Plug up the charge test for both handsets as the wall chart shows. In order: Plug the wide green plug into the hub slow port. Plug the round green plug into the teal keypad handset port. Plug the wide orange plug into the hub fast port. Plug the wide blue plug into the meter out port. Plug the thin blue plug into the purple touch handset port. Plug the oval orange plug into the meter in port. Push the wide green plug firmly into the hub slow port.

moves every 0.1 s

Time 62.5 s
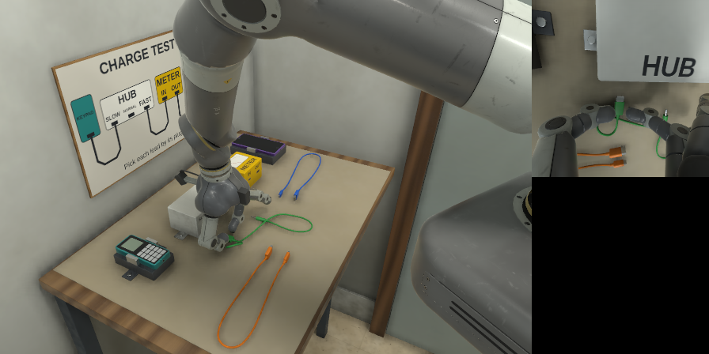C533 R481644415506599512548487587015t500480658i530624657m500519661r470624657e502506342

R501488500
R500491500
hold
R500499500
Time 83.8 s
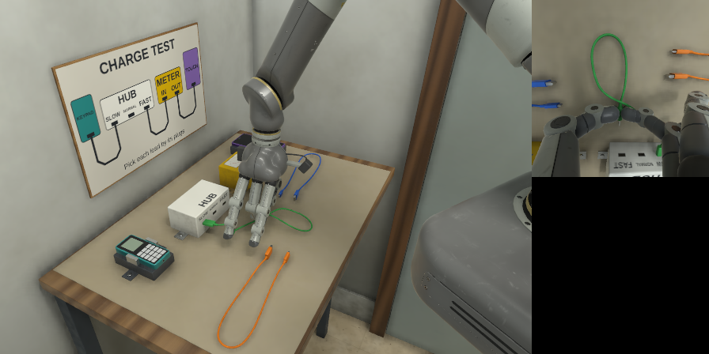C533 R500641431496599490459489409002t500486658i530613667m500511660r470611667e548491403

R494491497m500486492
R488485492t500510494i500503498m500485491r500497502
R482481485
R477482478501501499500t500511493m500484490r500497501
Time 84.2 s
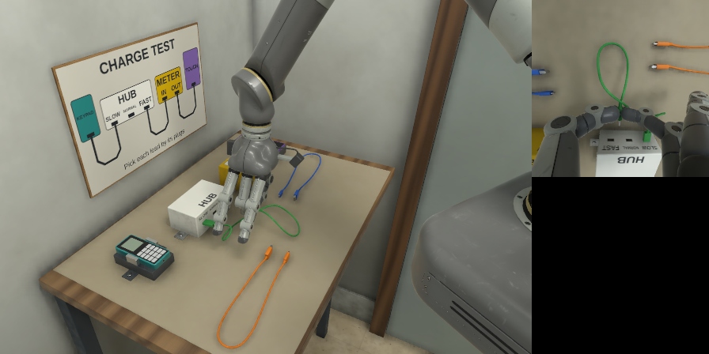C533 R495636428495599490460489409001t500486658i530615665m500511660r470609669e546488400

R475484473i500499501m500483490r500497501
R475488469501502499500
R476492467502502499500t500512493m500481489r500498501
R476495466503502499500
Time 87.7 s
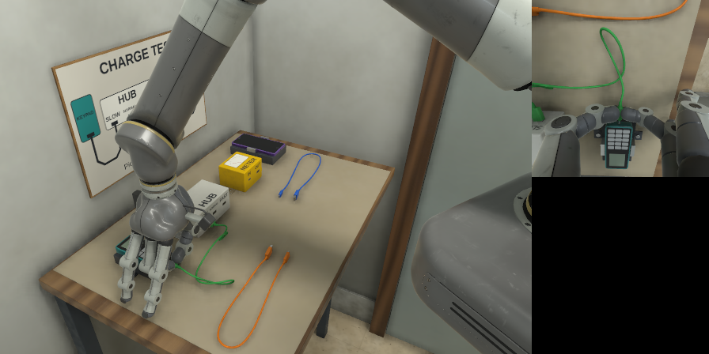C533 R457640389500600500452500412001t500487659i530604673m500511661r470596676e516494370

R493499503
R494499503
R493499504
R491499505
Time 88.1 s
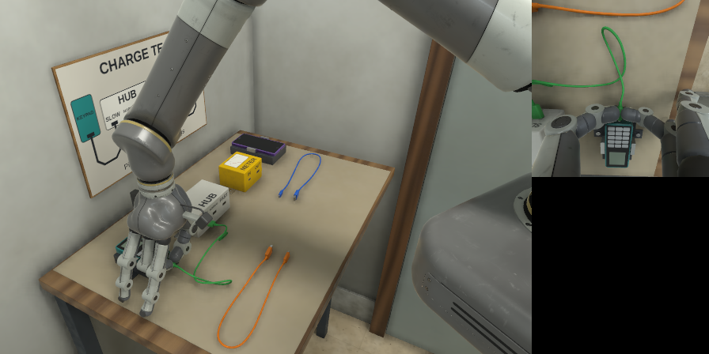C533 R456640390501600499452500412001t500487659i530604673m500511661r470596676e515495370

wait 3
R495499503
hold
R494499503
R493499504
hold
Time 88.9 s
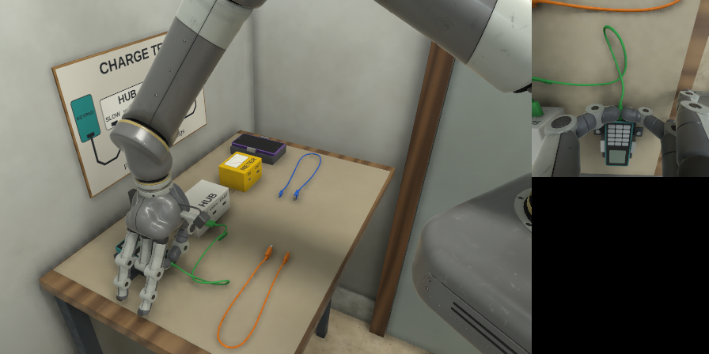C533 R455640390501600499452500413001t500487659i530604673m500511661r470596676e515496371

R492499504
hold
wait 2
R497499502
R501499500t500513491i500503498m500479486r500499501
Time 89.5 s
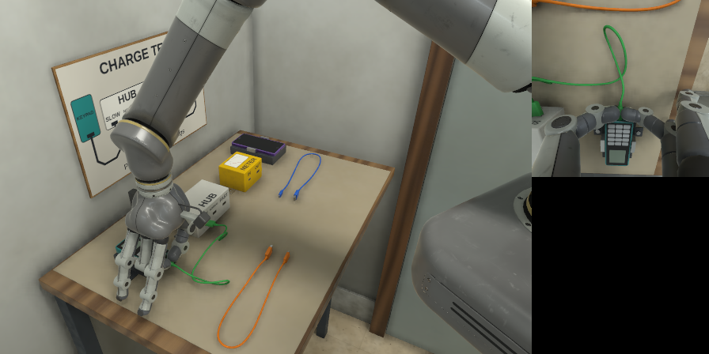C533 R455640390500600500452500412001t500487659i530604673m500511661r470596676e515496371

R501499499t500505497i500501499m500492496r500499500
Rt500499500i500501500m500501500r500500499
Rt500498500m500502500r500501500
Rt500497500m500503500r500501500
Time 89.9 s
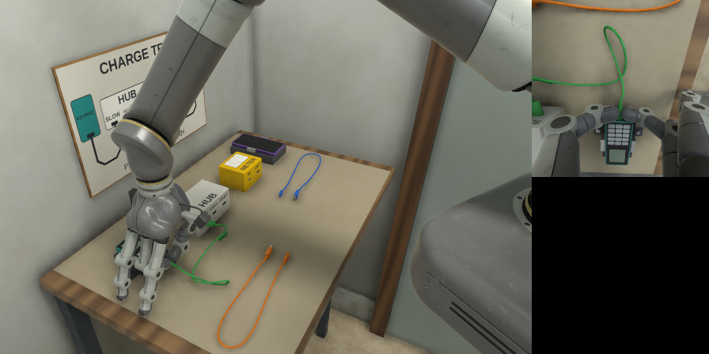C533 R455640390500600500452500412003t500486659i530603673m500512661r470596675e516495371

R501500500t500497500
R501500500i500502499r500503498
Ri500509494r500512494
Rt500500499i500513491m500500499r500519489
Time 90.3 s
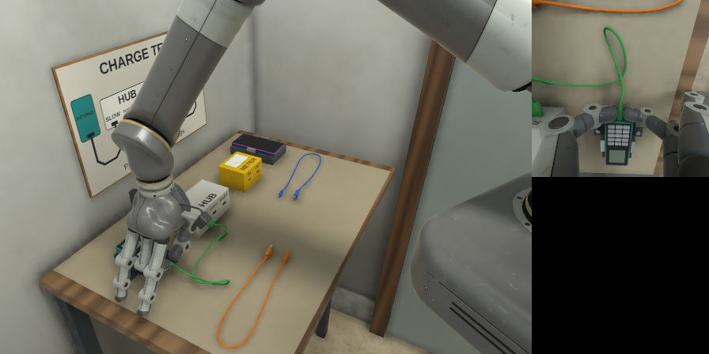C533 R455640390500600500452500412007t500483659i530607671m500514661r470599674e516495370

R503499499t500501499i500513491r500520488
R507498497500501500500t500499499i500508494m500502499r500516489
R512493497500503500500i500505496m500502500r500511492
R517489497499508500500i500505496r500506495
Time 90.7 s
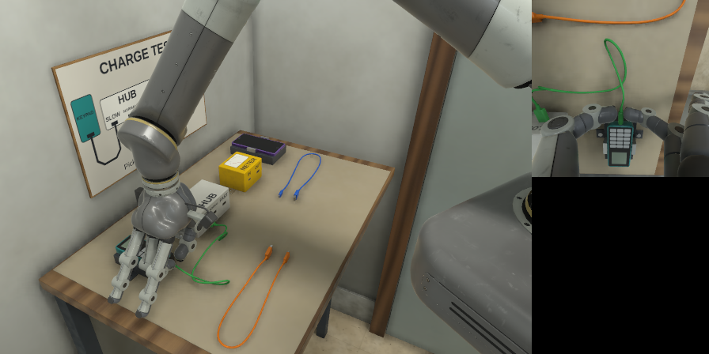C533 R459638389500600500449500414009t500483658i530618663m500515660r470622659e517492370

R519488500499522501500i500505495r500503497
R520491502499535501500i500505495
R518494501499542501500i500505496r500502498e504487487
R516496502498545501500i500505496r500504496e502490485
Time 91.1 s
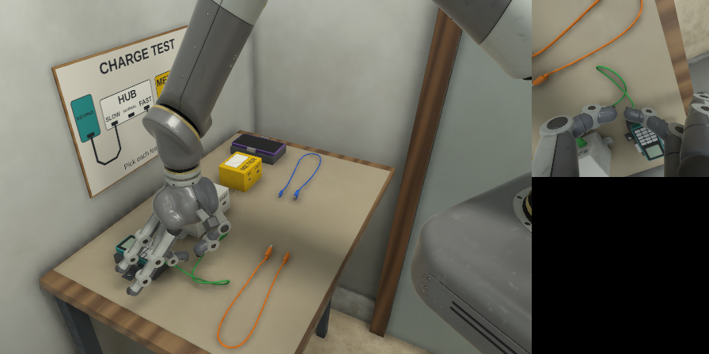C533 R467634389497600499411497454009t500483658i530620661m500515660r470621660e521485366

R515496502499546501500e501491485
R515497503499546501500i500504496e501492485
R514498503500546502500i500502498
R514499502500546501500
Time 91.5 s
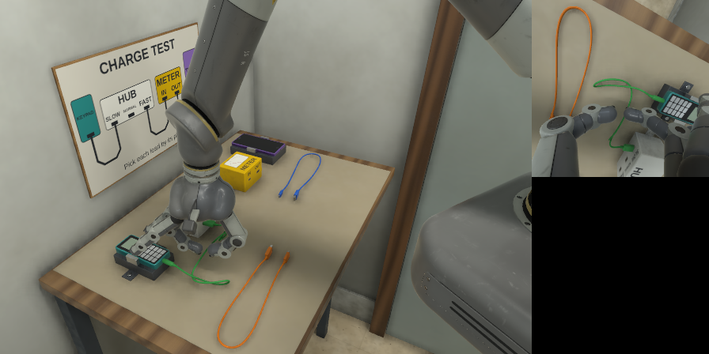C533 R474633390494600501403494524009t500483658i530624657m500515660r470622660e521482359

R513498502501546501500r500503497
R513498503501545501500r500504496
R513499502501545501500
R512500503502546501500
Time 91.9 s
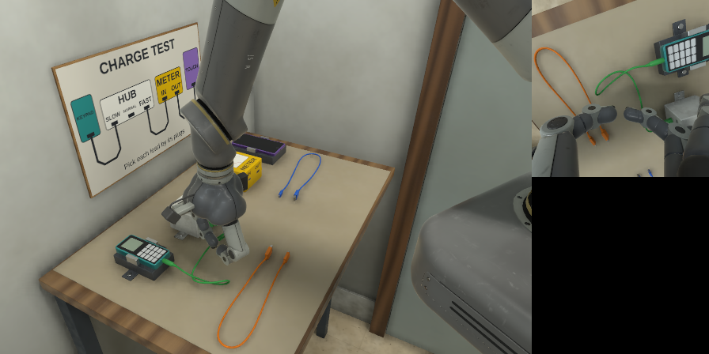C533 R479633392495600506443492582009t500483658i530625657m500515660r470621660e520480350

R512500502502546500500
R511500502502545500500
R511501503502545500500e487514465
R511501503502546499500e486518464
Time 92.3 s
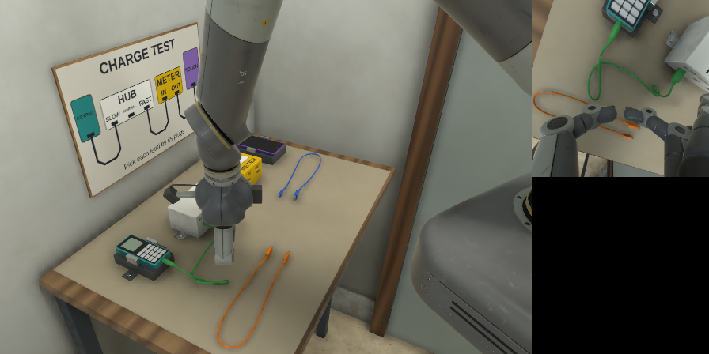C533 R485633393501599510511490599009t500483658i530625657m500515660r470621660e515484336

R511501503502546499500
R511501504503545499500
R512502504502545498500
R512503503501546498500
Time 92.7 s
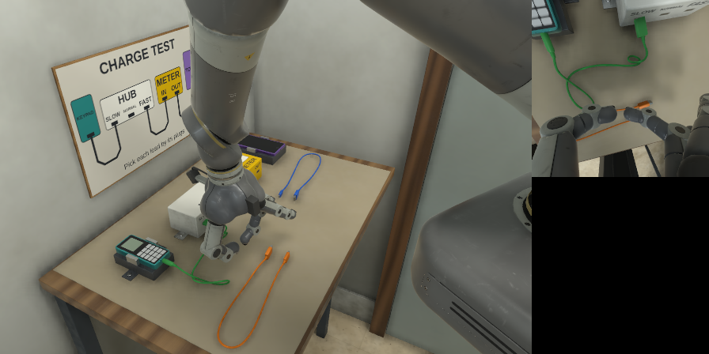C533 R490633394510599509573487567009t500483658i530625657m500515660r470621660e509493324

R512503504501546498500
R512503505501545497500
R513504505500545497500
R513506506500545498500e488525502
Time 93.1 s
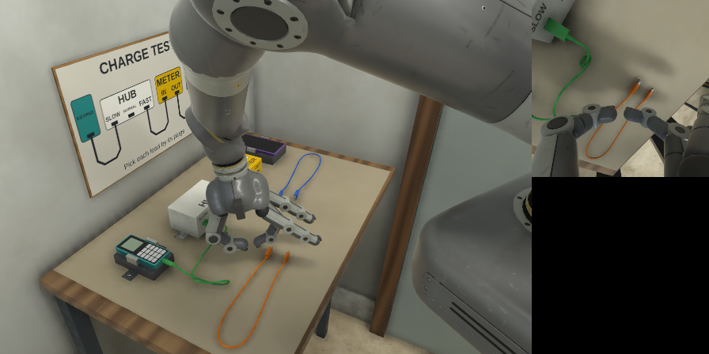C533 R495635396517599501598483512009t500483658i530625657m500515660r470621660e504504321

R513508506500540498500
R513510505499532498500
R510511504499519499500
R507512502500506500500
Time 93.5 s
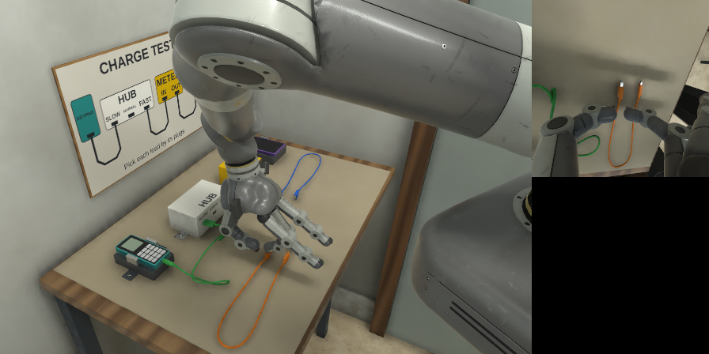C533 R500639398518598492591481464009t500483658i530625657m500515660r470621660e500513324

R503508500500501500500
hold
hold
hold
hold
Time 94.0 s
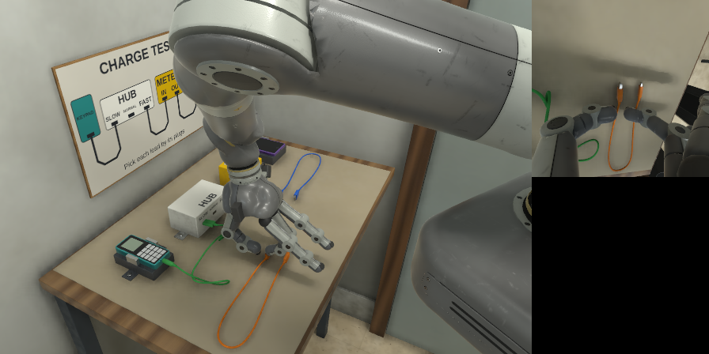C533 R501641398518598492591481463009t500483658i530625657m500515660r470621660e499514325

hold
hold
R499502504500499500500
R497504507500498500500
R495505508500498500500
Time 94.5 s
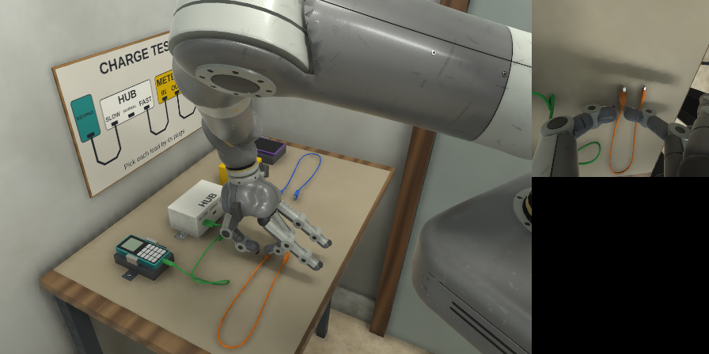C533 R500642400518598492592481465009t500483658i530625657m500515660r470621660e499515326

R496505508500498500500
R498505504
R500504501
R503503499
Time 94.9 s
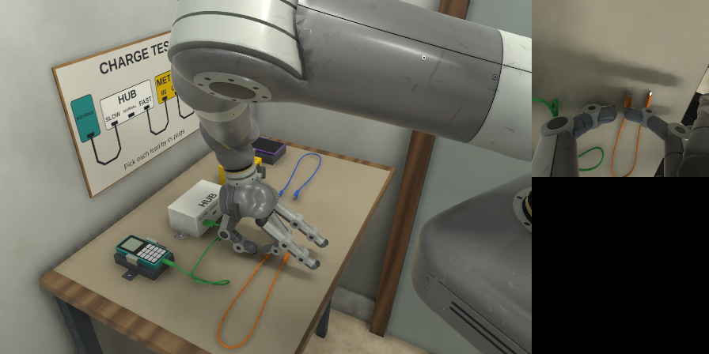C533 R499644401518598493592481467009t500483658i530625657m500515660r470621660e498517328

R506501498
R508502497
R508503497
R506505498
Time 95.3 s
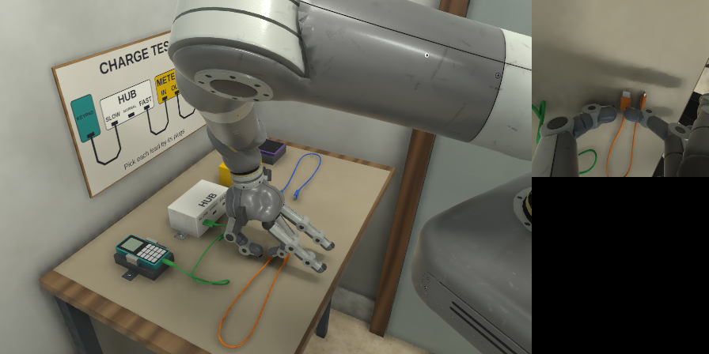C533 R502645400518598493592481467009t500483658i530625657m500515660r470621660e498516328

R505505499
R504503499
hold
hold
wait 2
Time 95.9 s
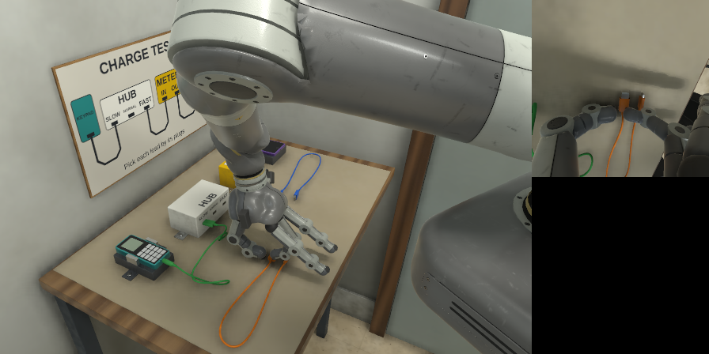C533 R503646400518598493592481467009t500483658i530625657m500515659r470621660e498517328

R502499499
R504499499m500502502
R505499499
R505500498m500501500
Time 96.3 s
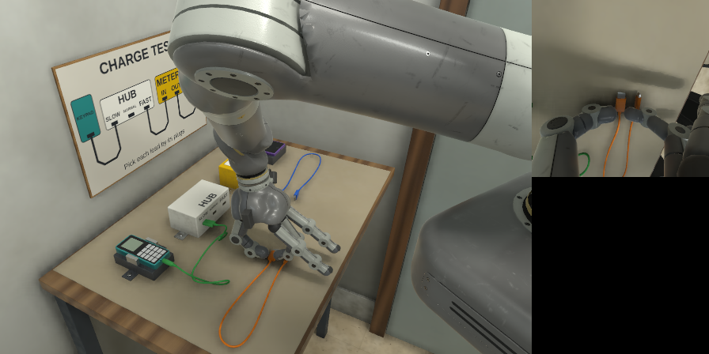C533 R505646399518598493592481466010t500482658i530625657m500516661r470621660e498516328

R504501499m500500499
R502502499
R501502500
R501502500
